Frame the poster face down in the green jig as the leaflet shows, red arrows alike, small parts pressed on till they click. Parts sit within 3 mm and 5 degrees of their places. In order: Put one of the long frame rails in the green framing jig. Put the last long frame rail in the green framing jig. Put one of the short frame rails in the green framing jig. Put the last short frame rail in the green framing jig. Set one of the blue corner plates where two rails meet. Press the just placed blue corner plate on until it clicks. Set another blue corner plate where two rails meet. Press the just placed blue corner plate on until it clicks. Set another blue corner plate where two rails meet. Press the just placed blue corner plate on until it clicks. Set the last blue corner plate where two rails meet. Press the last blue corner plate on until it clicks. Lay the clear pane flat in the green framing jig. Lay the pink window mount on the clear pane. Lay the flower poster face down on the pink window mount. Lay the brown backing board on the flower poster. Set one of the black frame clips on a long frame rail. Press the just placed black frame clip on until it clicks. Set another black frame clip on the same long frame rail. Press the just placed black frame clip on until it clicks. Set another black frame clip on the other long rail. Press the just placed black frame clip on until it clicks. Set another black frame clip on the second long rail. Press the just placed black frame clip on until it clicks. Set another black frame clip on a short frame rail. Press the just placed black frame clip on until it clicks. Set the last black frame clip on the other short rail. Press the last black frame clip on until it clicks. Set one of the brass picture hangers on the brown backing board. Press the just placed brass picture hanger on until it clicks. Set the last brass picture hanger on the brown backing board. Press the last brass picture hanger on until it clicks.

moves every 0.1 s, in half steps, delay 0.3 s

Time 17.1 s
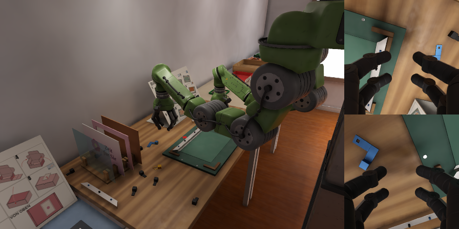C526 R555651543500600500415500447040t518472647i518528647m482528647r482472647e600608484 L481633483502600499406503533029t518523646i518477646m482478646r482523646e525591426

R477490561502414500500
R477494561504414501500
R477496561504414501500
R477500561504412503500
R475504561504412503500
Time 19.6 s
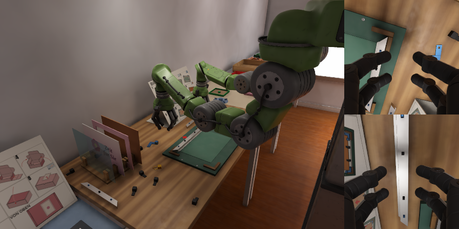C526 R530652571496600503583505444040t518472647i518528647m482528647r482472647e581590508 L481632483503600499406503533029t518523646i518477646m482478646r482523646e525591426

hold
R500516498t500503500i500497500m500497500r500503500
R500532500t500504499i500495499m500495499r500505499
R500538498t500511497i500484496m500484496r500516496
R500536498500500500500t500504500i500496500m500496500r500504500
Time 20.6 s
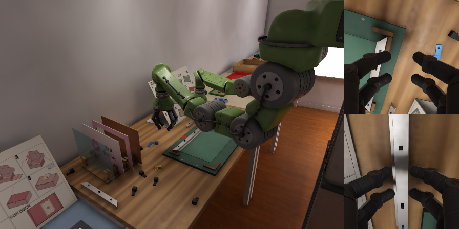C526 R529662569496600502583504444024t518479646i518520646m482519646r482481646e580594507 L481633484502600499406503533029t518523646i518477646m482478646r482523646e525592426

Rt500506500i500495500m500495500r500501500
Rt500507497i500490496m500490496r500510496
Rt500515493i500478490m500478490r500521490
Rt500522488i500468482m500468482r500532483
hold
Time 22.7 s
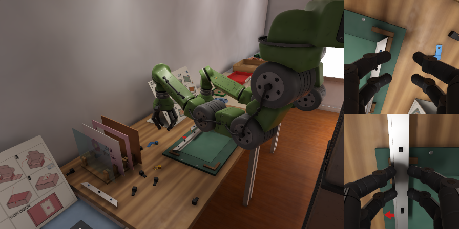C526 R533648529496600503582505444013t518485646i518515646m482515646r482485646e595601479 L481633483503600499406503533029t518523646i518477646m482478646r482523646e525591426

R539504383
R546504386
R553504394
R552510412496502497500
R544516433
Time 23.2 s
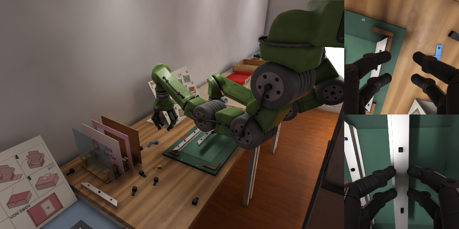C526 R540649497496600503582505444013t518485646i518515646m482515646r482485646e612604464 L481633483503600499406503533029t518523646i518477646m482478646r482523646e525591426

R527520460
R511520482
R503512492
R503504496
hold
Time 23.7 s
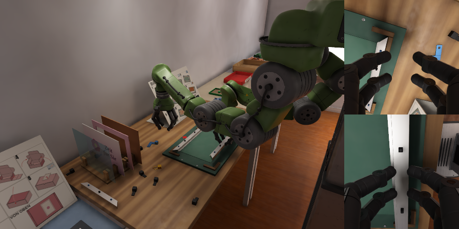C526 R552651477497600502582504443013t518485646i518515646m482515646r482485646e627606459 L481633483503600499406503533029t518523646i518477646m482478646r482523646e525591426

hold
R504512501504498501500
R504524503506498499500
R502524502
R502518500504500501500
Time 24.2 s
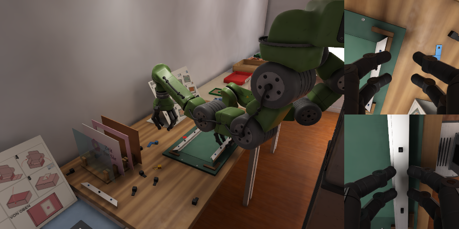C526 R552654476497600502582504443013t518485646i518515646m482515646r482485646e628606459 L481633483503600499406503533029t518523646i518477646m482478646r482523646e525591426

R501512494502500500500
R500504488
R502506490498500502500
R503508496495500503500t500516493i500476489m500476489r500523490
R502508498495500503500t500505498i500491497m500492497r500508497
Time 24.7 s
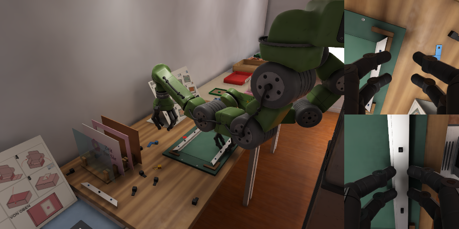C526 R553659476497600505583505444013t518485646i518515646m482515646r482485646e629609459 L481633483503600499406503533029t518523646i518477646m482478646r482523646e525591426

R502506500t500499500i500501500m500501500r500499500
Rt500499500i500501500m500501500
Rt500499500i500502500m500502500r500499500
Rt500498500i500502500m500502500r500498500
Rt500495500i500505500m500505500r500495500
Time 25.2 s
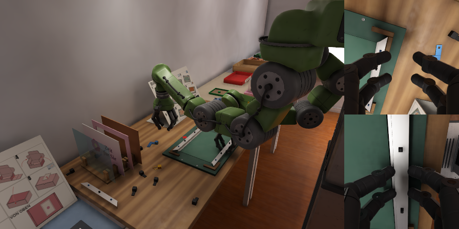C526 R553661476496600503582505444017t519484646i518517646m482516646r482483646e630610459 L481633483503600499406503533029t518523646i518477646m482478646r482523646e525591426

R500500498t500495500i500505500m500505500r500494500
Rt500496500r500496500
hold
R502492498t500495500i500505500m500505500r500495500
R502480498t500495500i500505500m500506500r500495500
R497464506m500505500
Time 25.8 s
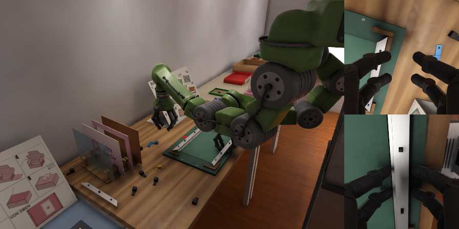C526 R553661476496600503582505444028t519478647i518522647m482522646r482478646e630610459 L481633483503600499406503533029t518523646i518477646m482478646r482523646e525591426

R487452518500502500500t500498500
R473452540498504498500i500501500r500499500
R456462565499504496500
R452470587499504496500
R456474600499504496500
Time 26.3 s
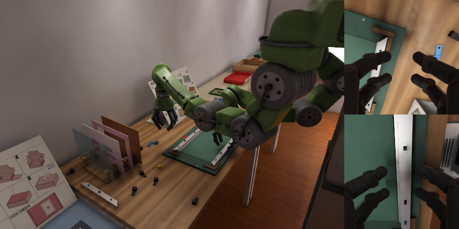C526 R552654478496600503582505443038t519473647i518527647m482528647r482473646e628607459 L481633483503600499406503533029t518523646i518477646m482478646r482523646e525591426

R475476607
R497478609500500500500e452492540
R522480607500498502500
R542484607500496500500
R555486601500492500500
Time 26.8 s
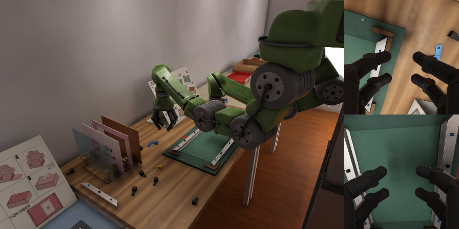C526 R541646502500600500580500440039t519472647i518528647m482528647r482472646e608602467 L481633483503600499406503533029t518523646i518477646m482478646r482523646e525592426

R564490597498492500500e495492538
R573488590500492498500
R581484581500494498500
R589476569500496498500e512486526
R598468554501500496500e517494521 Le500494502
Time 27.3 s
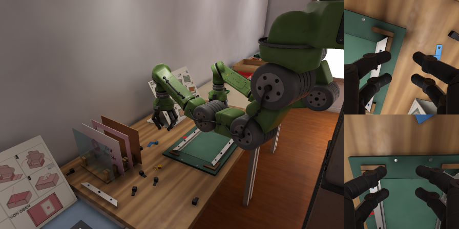C526 R552642531499600497583499444039t519472647i518528647m482528647r482472646e603598477 L481633483503600499406503533029t518523646i518477646m482478646r482523646e525592426

R604470533503504496500e523498508
R605480513503506496500e528500491
R605502494501506494500e529512477
R597530479501506496500
R583556468500506498500
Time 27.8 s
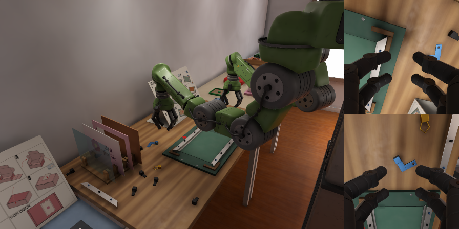C526 R577636548501600497584498446039t519472647i518528647m482528647r482472646e607595483 L481632484502600499406503533029t518523646i518477646m482478646r482523646e525591426

R565570463500506498500
R546566468
R526548478500502498500
R512528488
hold
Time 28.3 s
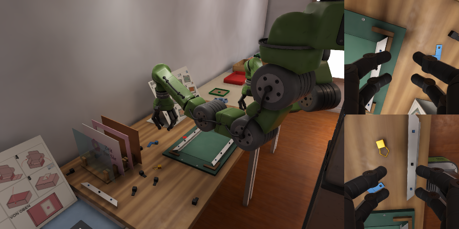C526 R601645544502600498581497441039t519472647i518528647m482528647r482472646e615604472 L481632483503600499406503533029t518523646i518477646m482478646r482523646e525591426

R501500496
hold
hold
R500516498t500501500i500499500m500499500r500501500
R500532498498502498500t500507499i500490498m500490498r500509498
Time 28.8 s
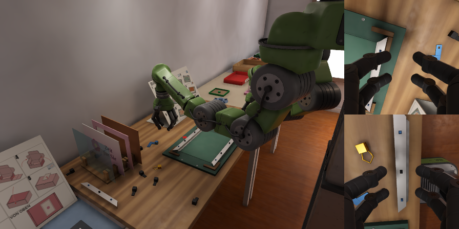C526 R605653541503600498580496440039t519472647i518528647m482528647r482472646e616608468 L481633484503600499406503533029t518523646i518477646m482478646r482523646e525591426

R503538496t500502500i500498500m500498500r500502500
R500536498t500504499i500495499m500495499r500505499
R500530498t500510497i500486496m500487496r500513496
R500520498t500504501i500496501m500496501r500503501
R503510496t500502501i500498501r500501501
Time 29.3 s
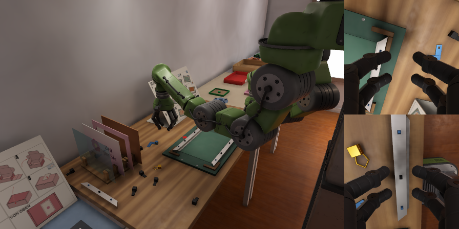C526 R605660541504600497579495439030t519476646i518523646m482523646r482477646e616611468 L481633484503600499406503533029t518523646i518477646m482478646r482523646e525591426

R501504496t500501502i500505503m500500503r500494503
Rt500504500i500503501m500497501
Rt500505500m500495500
Rt500501500i500498500m500498499r500501500
Rt500508496i500485495m500485494r500514495
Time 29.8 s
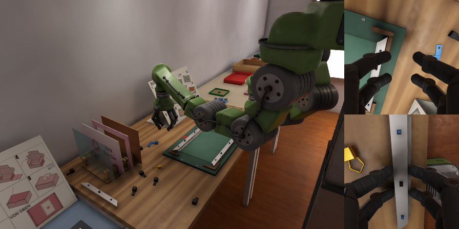C526 R605664541504600497579495439020t519482647i518519647m482518647r482480646e616614468 L481633483502600499406503533029t518523646i518477646m482478646r482523646e525591426

Rt500516492i500474488m500475487r500526489
Rt500522489i500469484m500470484r500531485
Rt500516493i500477490m500478490r500523491
Rt500505498i500493498m500493498r500507498
Rt500499500i500501500m500501500r500498500
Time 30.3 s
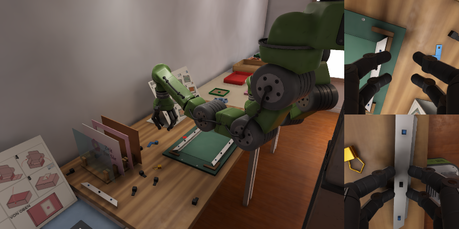C526 R605664541504600497579495439014t519485646i518516646m482513645r482483645e616614468 L481633484503600499406503533029t518523646i518477646m482478646r482523646e525591426

Rt500498500i500502500m500502500r500498500
Rt500498500i500502500m500502500r500497500
Rt500497500i500503500m500502500r500497500
Rt500494500i500506500m500507500r500494500
Rt500490500i500509500m500511500r500491500
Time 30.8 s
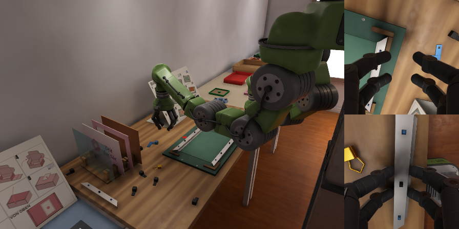C526 R605664541504600497579495439019t519483646i518518646m482515646r482480646e616614468 L481633484503600499406503533029t518523646i518477646m482478646r482523646e525591426

Rr500494500
Rm500507501r500497501
R500496498t500498501
R500488498
R500476498m500501500
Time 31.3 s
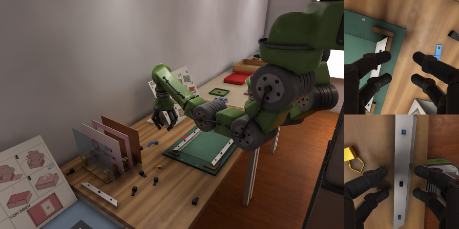C526 R605664541504600497579495439037t519473646i518526646m482525646r482472646e616614468 L481633483503600499406503533029t518523646i518477646m482478646r482523646e525591426

R500462498
R500452498
R501456496
R501468496
R502484498
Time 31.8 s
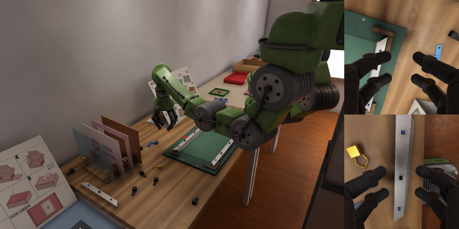C526 R605658541504600497579495439040t519472647i518528646m482528647r482472647e616612468 L481633484503600499406503533029t518523646i518477646m482478646r482523646e525591426

hold
hold
hold
R500516498502506500500t500504500i500498501m500497500r500503500
R498534500502512500500t500504499i500496500m500495499r500505499
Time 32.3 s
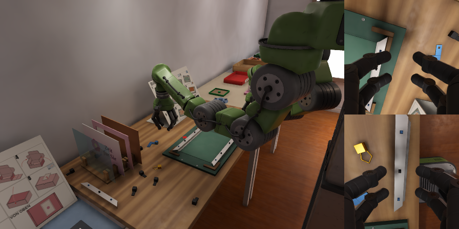C526 R605652541504600497579495439040t519472647i518528646m482528647r482472647e616608469 L481633483503600499406503533029t518523646i518477646m482478646r482523646e525591426

R498540500502510500500t500511496i500485496m500484495r500516495
R500536500t500504500i500496500m500496500r500504500
R500530498500502500500t500503501i500496501m500497501r500503501
R501520496t500501502i500499502m500500502r500500502
R501512496t500504501i500497501m500497501r500503501
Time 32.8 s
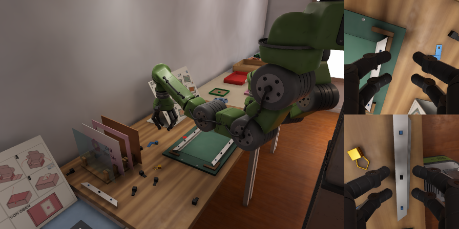C526 R605660541504600498576496435024t519479645i518520645m482519644r482481645e616612468 L481633483502600499406503533029t518523646i518477646m482478646r482523646e525591426

Rt500505500i500495500m500496500r500505500
R500500498t500505500i500495500m500496500r500505500
Ri500497500m500498500r500502500
Rt500509496i500487495m500487495r500512495
Rt500517492i500475488m500476489r500524489
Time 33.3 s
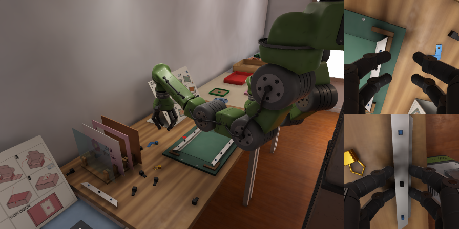C526 R605664541504600497575496434017t519484647i518517647m482517647r482483647e616614468 L481633483502600499406503533029t518523646i518477646m482478646r482523646e525591426

Rt500523488i500467481m500468482r500532482
Ri500468482m500469483r500531483
R500494498t500521489i500469483m500470484
R500484498r500530484
R500470498
R494448497500504500500
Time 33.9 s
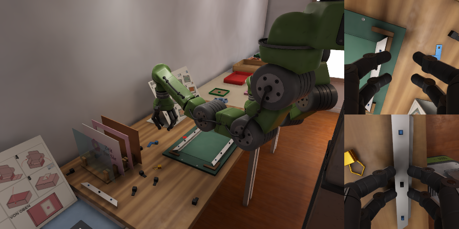C526 R605664541504600497575496434013t519486646i518515646m482515646r482485646e616614468 L481633484502600499406503533029t518523646i518477646m482478646r482523646e525591426

R486436498500512500500
R460444499500530502500e493466517 Le498502502
R429462500500550502500
R401480497500570500500
R386492490498584500500
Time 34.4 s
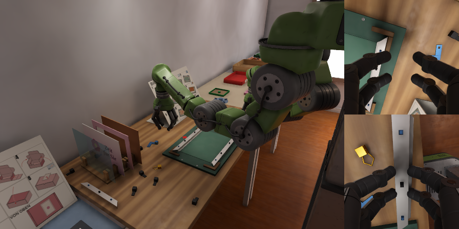C526 R602652541503600498570496429013t519486646i518515646m482515646r482485646e616610469 L481633483503600499406503533029t518523646i518477646m482478646r482523646e525591426

R384494476500588502500
R388494458500588502500
R397496437500588502500
R408500423500584502500
R428508424500568502500
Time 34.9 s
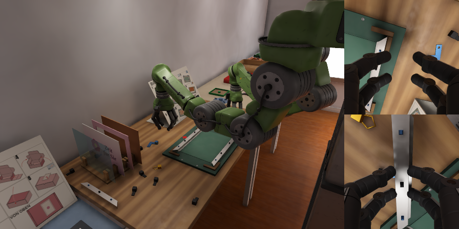C526 R574648538501600496506496400013t519486646i518515646m482515646r482485646e610610476 L481633484502600499406503533029t518523646i518477646m482478646r482523646e525592426

R448518438500552502500
R472522463500532502500
R489520482500514502500
R497512493
hold
